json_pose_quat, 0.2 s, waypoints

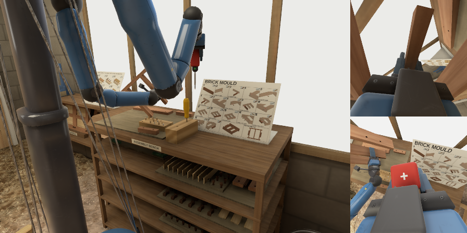R 565 -9 397, 51 43 -75, 64 -77 -1, 46. L 592 353 184, 71 71 -1, -55 54 -64, 22. Base. Camera -261 -782 455, 63 72 -30, 74 -67 -3
{"right": {"position": [0.565, -0.009, 0.397], "rotation": [0.122, -0.880, -0.315, -0.333], "gripper": 0.046}, "left": {"position": [0.592, 0.353, 0.184], "rotation": [0.701, -0.481, 0.526, 0.033], "gripper": 0.022}, "base": [0.000, 0.000, 0.000]}

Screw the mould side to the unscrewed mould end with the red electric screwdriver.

{"right": {"position": [0.566, -0.068, 0.386], "rotation": [0.105, -0.892, -0.278, -0.340], "gripper": 0.037}, "left": {"position": [0.577, 0.369, 0.196], "rotation": [0.704, -0.550, 0.450, -0.002], "gripper": 0.000}}
